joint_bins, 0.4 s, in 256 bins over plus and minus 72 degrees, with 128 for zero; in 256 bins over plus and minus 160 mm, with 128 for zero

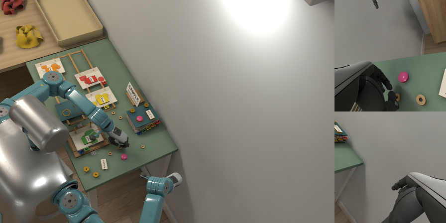R joints 120 93 -88 125 -103 75 -142, 468 -413 175, 0 0 -100, 100 -9 0, 72, tips 15 -12 123, 16 106 124, 6 44 74. L joints 93 18 -88 106 58 -60 36, 489 -64 33, 0 0 -100, -55 84 0, 0, tips 18 -37 107, 19 -58 108, 7 -44 74. Torso joints 173. Base. Camera -115 -720 1665, 47 33 -82, 70 -70 12

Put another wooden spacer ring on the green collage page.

128 128 128 128 128 128 128 190 128 128 128 128 128 128 128 128 128 125 126 128 129 112 115 157 36 128 133 128 128 122 128 128 128 128 129 128 128 128
